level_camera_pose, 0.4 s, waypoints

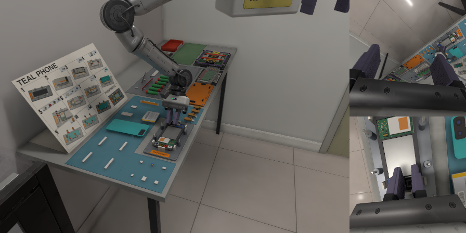R -11 567 803, -19 82 -54, -94 1 34, 16. L 384 122 674, 0 100 0, -97 0 -24, 94. Base. Camera 1413, 0 56 83, 100 0 0
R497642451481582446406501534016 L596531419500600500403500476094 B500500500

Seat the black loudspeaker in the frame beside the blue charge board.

R497643451481582446406501535011
